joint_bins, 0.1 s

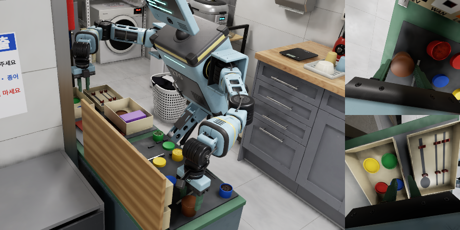R joints 129 47 -96 98 94 -88 -39, 543 -259 104, -1 0 -100, -100 1 1, 28. L joints 122 62 -95 49 93 -86 -6, 554 627 59, 0 0 -100, 11 -99 0, 60. Torso joints 323. Base. Camera 1186 1276 903, -54 -68 -49, -80 59 8

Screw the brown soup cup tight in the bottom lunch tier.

128 128 128 128 128 128 128 65 126 128 129 127 127 129 107 116 128 128 128 128
